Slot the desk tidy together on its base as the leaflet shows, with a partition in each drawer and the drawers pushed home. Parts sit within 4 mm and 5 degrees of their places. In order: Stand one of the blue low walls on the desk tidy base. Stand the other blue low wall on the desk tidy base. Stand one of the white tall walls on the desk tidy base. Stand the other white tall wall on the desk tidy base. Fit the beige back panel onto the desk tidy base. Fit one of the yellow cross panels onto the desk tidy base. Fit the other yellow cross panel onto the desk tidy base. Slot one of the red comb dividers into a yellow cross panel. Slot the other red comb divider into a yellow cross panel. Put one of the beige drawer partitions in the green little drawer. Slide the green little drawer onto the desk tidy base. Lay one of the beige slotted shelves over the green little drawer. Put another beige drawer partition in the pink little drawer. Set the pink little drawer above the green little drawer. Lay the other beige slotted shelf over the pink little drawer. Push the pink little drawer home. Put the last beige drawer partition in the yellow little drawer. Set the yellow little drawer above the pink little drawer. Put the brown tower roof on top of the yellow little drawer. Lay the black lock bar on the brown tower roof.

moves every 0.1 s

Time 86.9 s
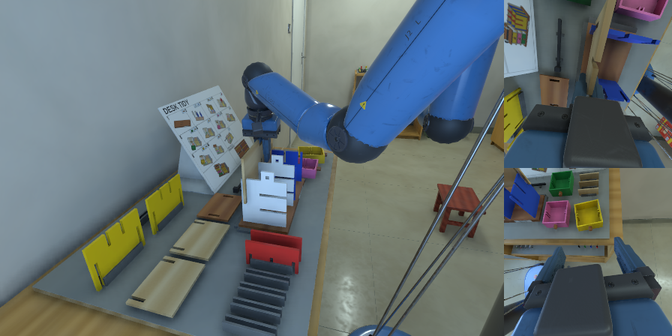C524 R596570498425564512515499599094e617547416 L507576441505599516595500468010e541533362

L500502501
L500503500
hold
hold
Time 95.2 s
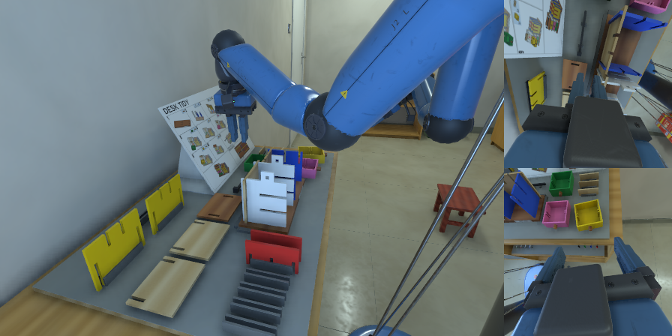C524 R596570498424564512515499599094e617547416 L488559433506599516595500469018e532529364

L452500478501499500500
L452503478502499500500
L451505477
L452505477500501501500
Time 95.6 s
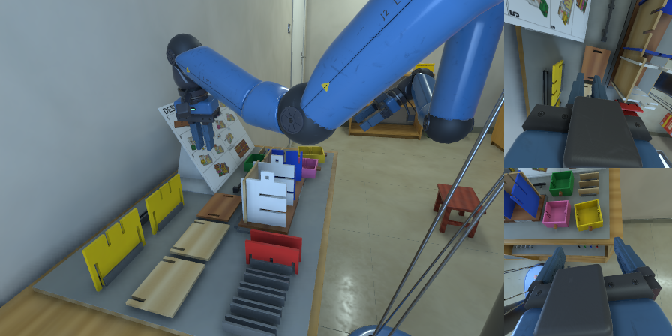C524 R596570498424564512515499599094e617547416 L465560424506598518595500469018e520524361

L452504478
L453504478499501501500
L459504481
L467504485499501500500
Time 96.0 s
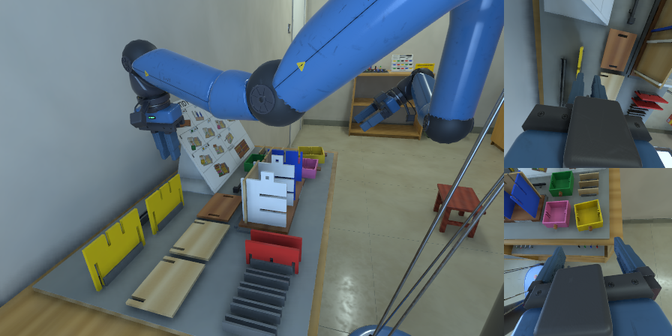C524 R596570498425564512515499599094e617547416 L446562416506598517595500467018e508516360

L478503490
L487501494
L494500497
hold
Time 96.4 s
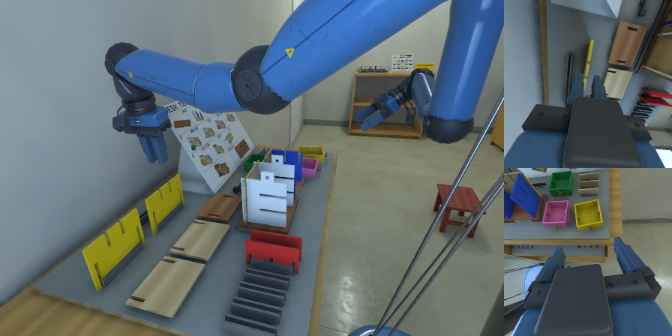C524 R596570498425564512515499599094e617547416 L440563413506598516594499467018e503511360

hold
R500502500 L501502500
R500508500e500508501 L501509500e501510500
R500517500e500517501 L500517500e501518500
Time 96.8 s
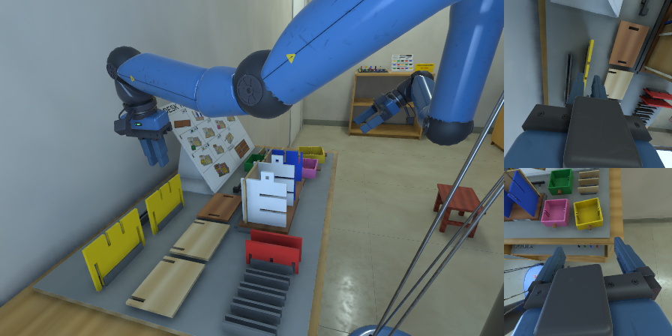C524 R596573498424564512515499599094e617549416 L441566413506598516594500467018e504512360

R500522500e500521500 L500522500e501522500
R500524500e500521500 L500524501e500521500
R500523500e500521500 L500523500e501521500
R500518500e500520501 L500517500e500521500
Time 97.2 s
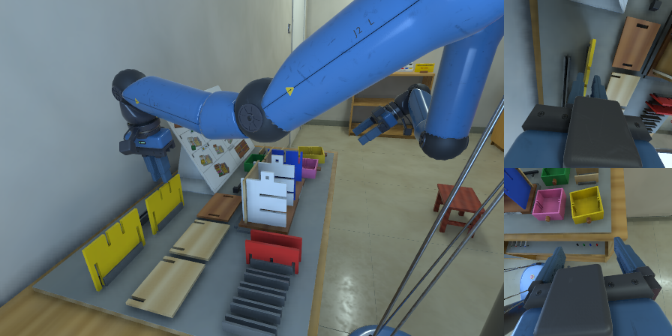C524 R596584498424564512515499599094e617558416 L441576413506598516594500467018e504522360

R500509500e500515501 L500509500e500515500
hold
hold
hold
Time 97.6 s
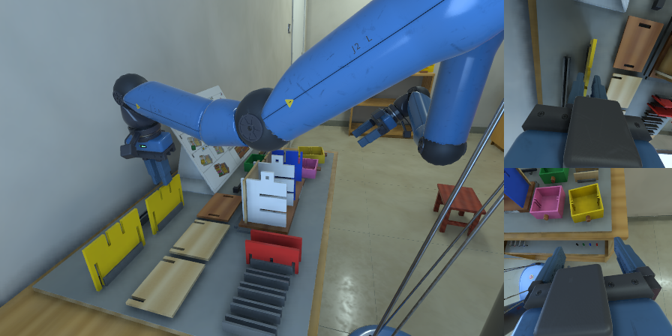C524 R596585498425564512515499599094e617562416 L441578414506598516594500467018e504526360

hold
L500511500
L500522500
L500529500
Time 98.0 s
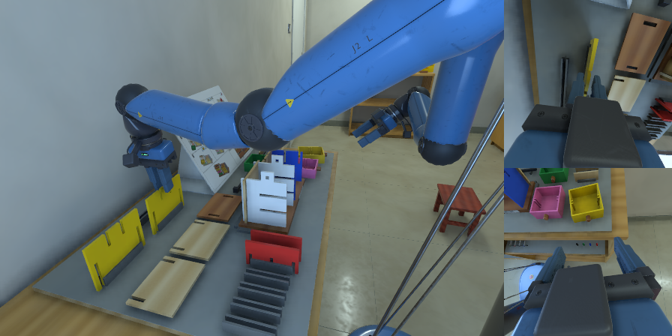C524 R596585498424564512515499599094e617562416 L441584414506598516594499467018e504526360

L500531500
L500526499
L500518500
L500509500
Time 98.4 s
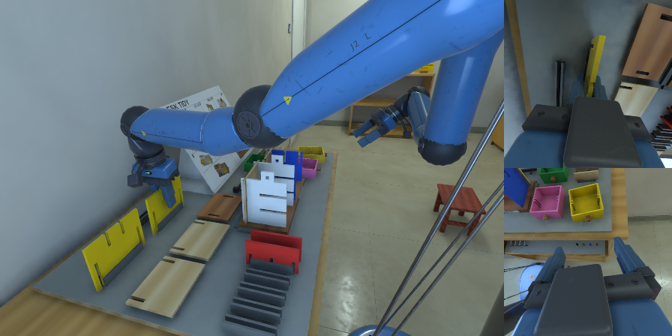C524 R596585498425564512515499599094e617562416 L441595413506598516594499467018e503525360

hold
hold
L500500500500500500482
hold
hold
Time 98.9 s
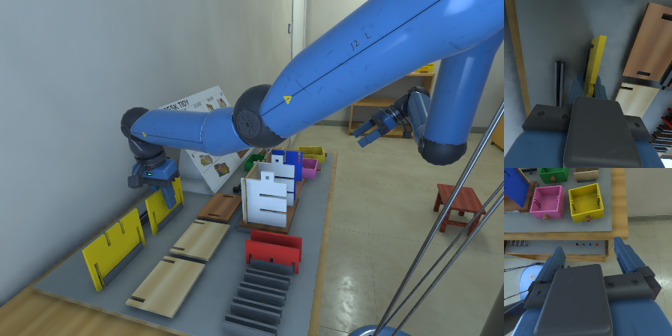C524 R596585498424564512515499599094e617562416 L441595413506598516594500467018e503524360

hold
hold
hold
hold
hold
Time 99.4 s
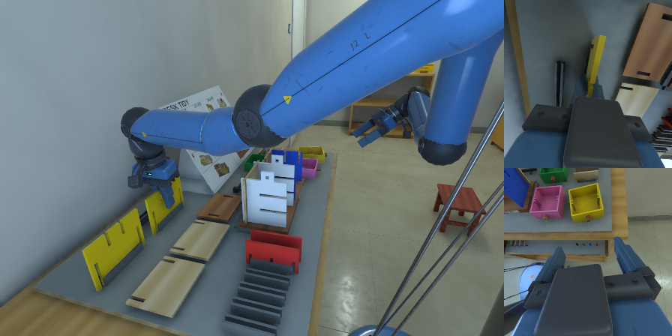C524 R596585498425564512515499599094e617562416 L441595414506598516594500467010e503524360

R500497500 L501497500
R500491500e500491500 L501491500e501493500
R500483500e500482500 L500483500e501483500
R501480499e500479500 L500478500e500479500
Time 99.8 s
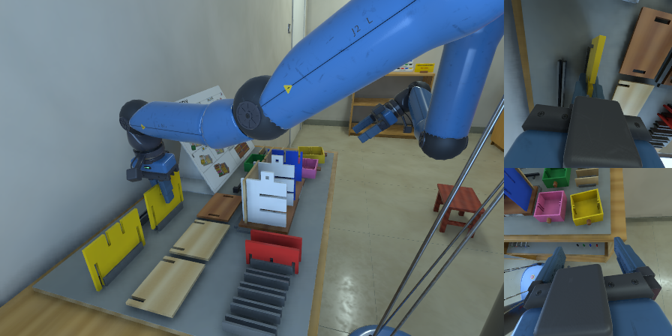C524 R596581498425564512515499599094e617558416 L441591414506598516594500467010e503521360

R501482499e500480500 L500480499e500481500
R500487500e500485500 L500486499e500485500
R500494500e500493500 Le500493500
R500499500
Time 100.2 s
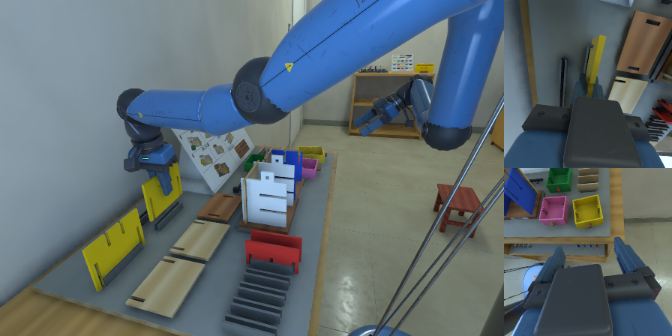C524 R596575498425564512515499599094e617552416 L441585413506598516594500467010e503515360

hold
hold
hold
L513488505500500501500
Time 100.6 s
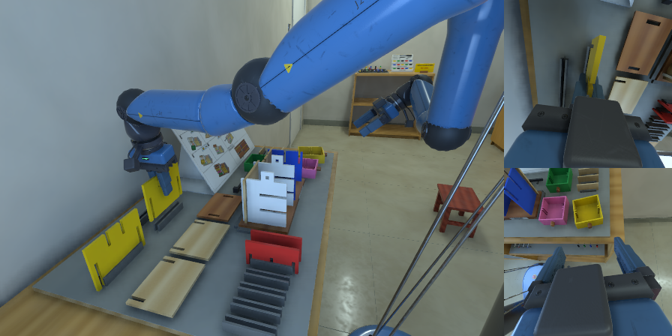C524 R596575498425564512515499599094e617552416 L441584414506598516594500467010e503515360

L526478509
L534473513500500501500
L537469517500500501500
L539469520500499501500
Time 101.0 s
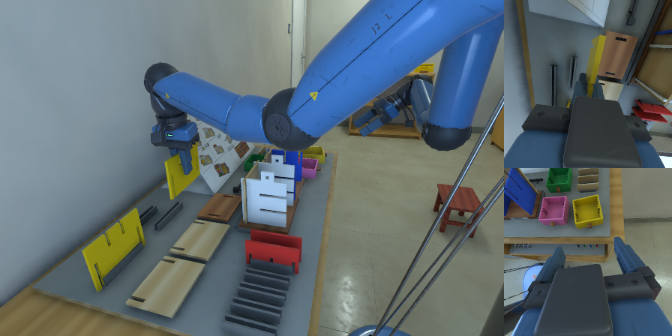C524 R596575498424564512515499599094e617552416 L456572420503599517595503467010e514526360

L538471523501498501500
L537473525502498501500
L537474527502497502500
L538477529502497502500
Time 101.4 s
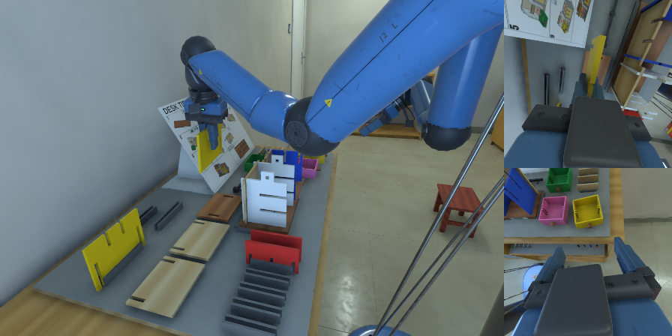C524 R596575498425564512515499599094e617552416 L471561429500598519596506471010e523530363

L539480530502497501500
L541483529502497500500
L542487528502497500500
L545494525
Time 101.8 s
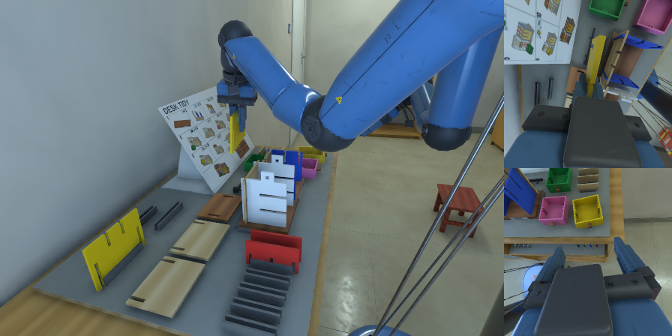C524 R596575498425564512515499599094e617552416 L490553441497598522597508476010e531531369

L547500520501500499500
L548508512500502497500
L547516505498504496500
L539521497497505496500
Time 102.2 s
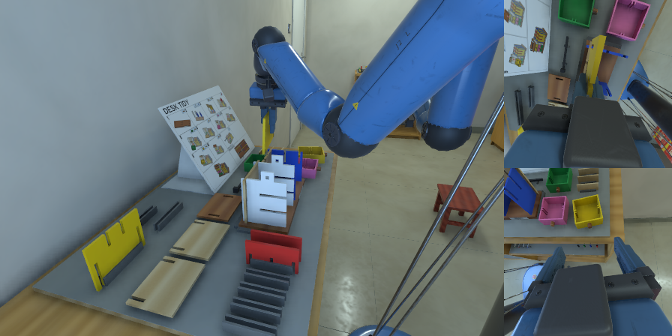C524 R596575498424564512515499599094e617552416 L513558446502598520596504472010e541534369

L529522491496505496500
L516515492497504497500
L506507497
L502503499
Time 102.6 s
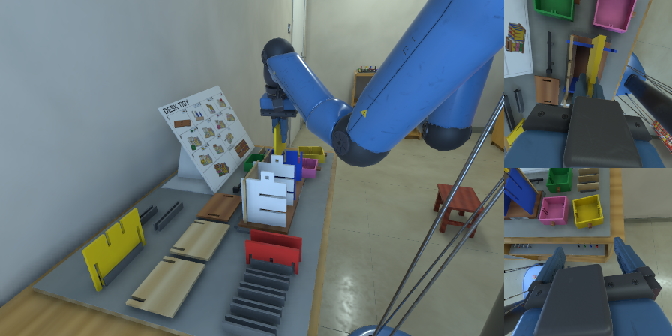C524 R596575498425564512515499599094e617552416 L519564444506598517595500468010e545537366

hold
hold
L500500500
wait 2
L500502499
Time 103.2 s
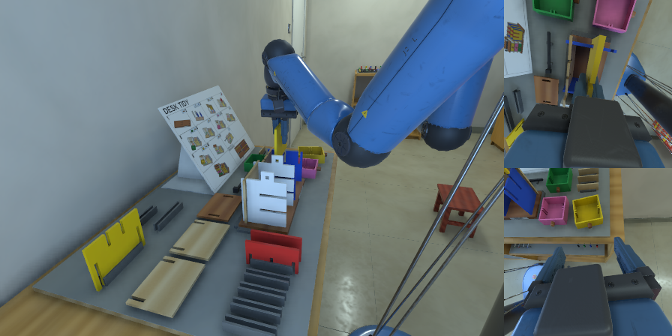C524 R596575498424564512515499599094e617552416 L520565444506598517595500468010e545537366

L501504499
L501506499
L501506499
hold
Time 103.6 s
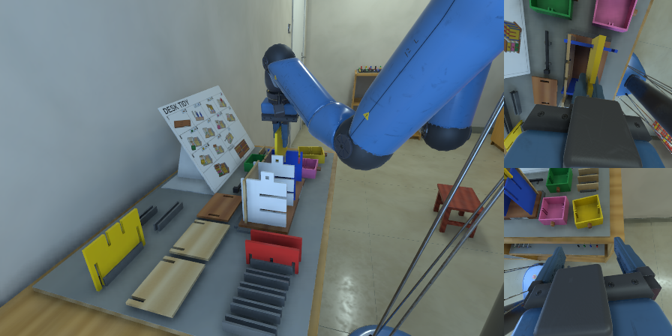C524 R596575498424564512515499599094e617552416 L520567443506598517595500468010e545538365

L500501500
hold
hold
L500509500
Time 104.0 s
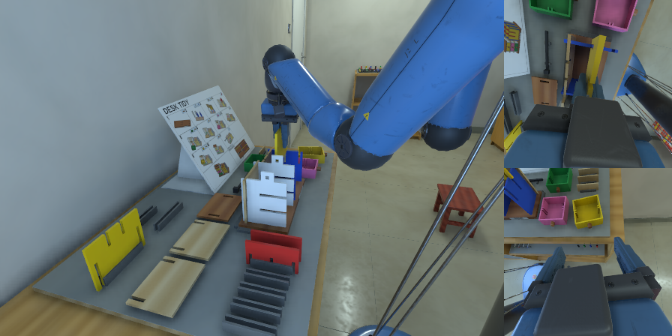C524 R596575498424564512515499599094e617552416 L520568443506598517595500468010e545538365

L500519500
L500523500
L500523500
L500519499
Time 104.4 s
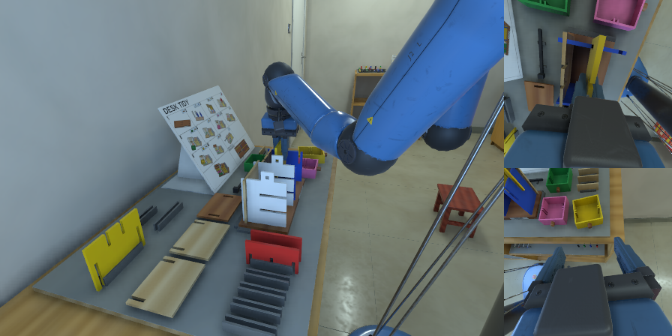C524 R596575498425564512515499599094e617552416 L520578443506598516595500468010e546539362

L499513499
L499508500
L500505500
L499502500
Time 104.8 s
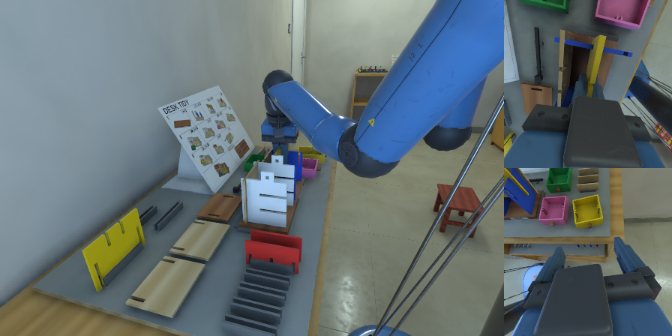C524 R596575498424564512515499599094e617552416 L520582443506598517595500468010e547540361

hold
L498501501
L498501501
L499500500
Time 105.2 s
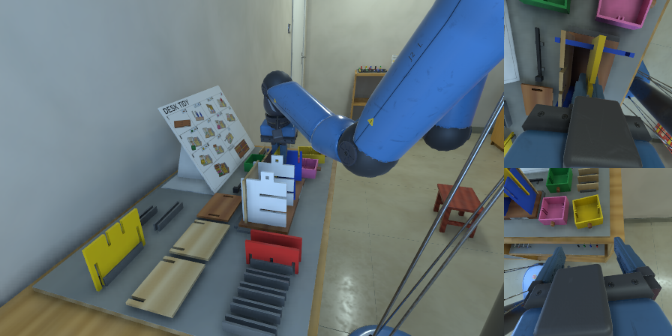C524 R596575498424564512515499599094e617552416 L519582444506598517595500468010e546540362

L501501500
hold
hold
hold
L500511499
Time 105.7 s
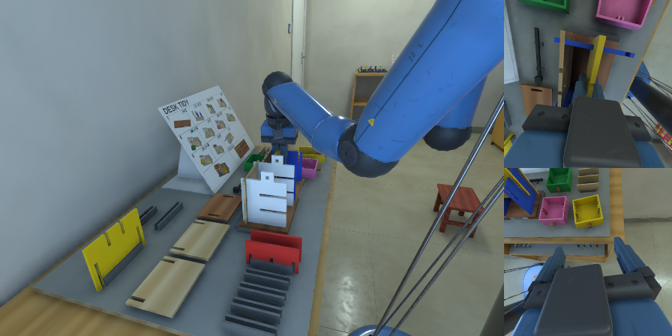C524 R596575498424564512515499599094e617552416 L519582444506598517595500468010e547540362

L500522499
L500522500
L499515501
L499507500
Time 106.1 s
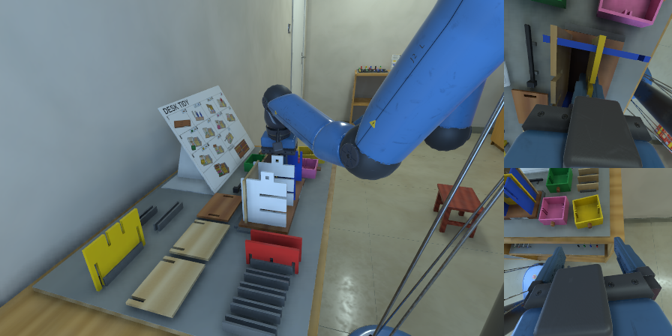C524 R596575498424564512515499599094e617552416 L519591444506598516595500468010e547541361

L500502500
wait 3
L500501500500500500510
L500501500500500500508
hold
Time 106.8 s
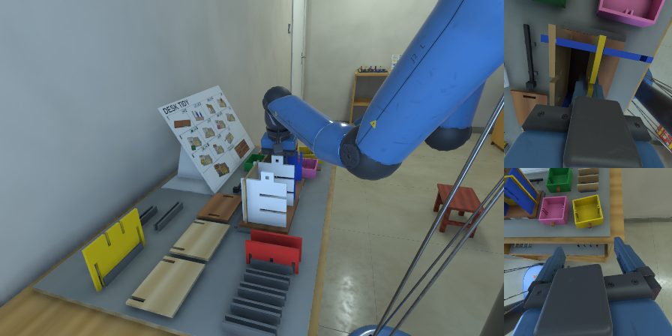C524 R596575498424564512515499599094e617552416 L519591444506598517595500468010e547541361

hold
hold
hold
L500491500
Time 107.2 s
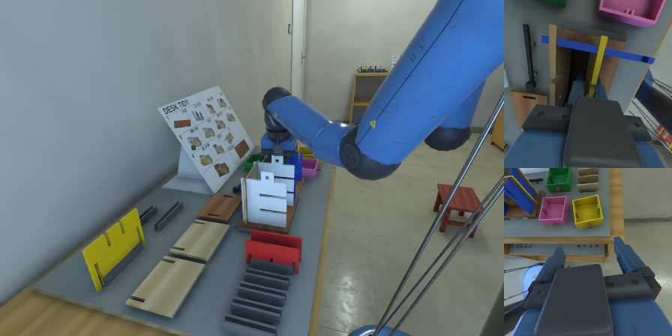C524 R596575498425564512515499599094e617552416 L519591444506598516595500468018e547541361

L500475500
L500465500
L500462500
L497465496500500500500
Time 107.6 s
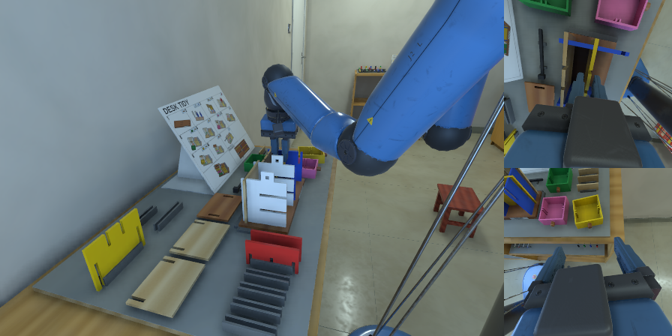C524 R596575498424564512515499599094e617552416 L519576443505598517595500468018e546540362

L492472489502499501500
L484478480503497501500
L473482471503496502500
L465486466503497502500
